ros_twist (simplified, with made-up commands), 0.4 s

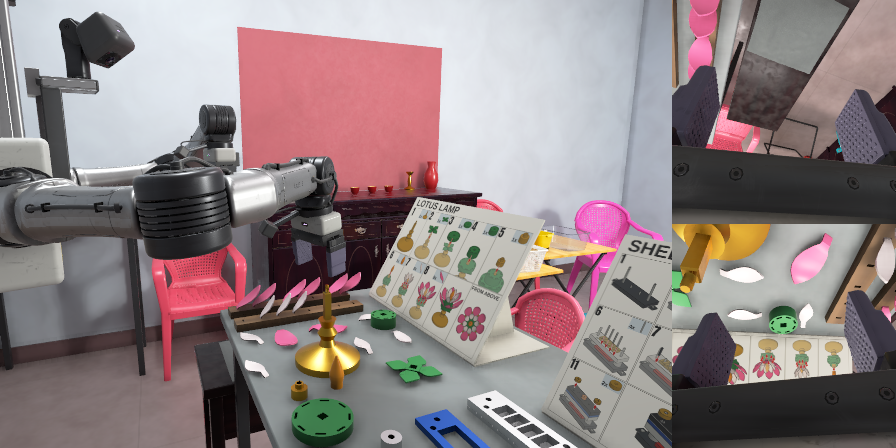R 507 -392 956, 13 6 -99, -14 99 4, 88. L 448 -18 1077, 0 0 -100, 0 100 0, 94. Base. Camera 66 -1084 1178, 56 81 -17, 82 -57 0

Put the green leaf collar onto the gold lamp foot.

right_twist: {linear: {x: 0.077, y: -0.240, z: -0.148}, angular: {x: -0.04, y: 0.21, z: -0.49}}
right_gripper: {position: 0.088}
left_twist: {linear: {x: 0.000, y: 0.000, z: 0.000}, angular: {x: 0.00, y: 0.00, z: 0.00}}
left_gripper: {position: 0.094}
cmd_vel: {linear: {x: 0.000, y: 0.000}, angular: {z: 0.000}}
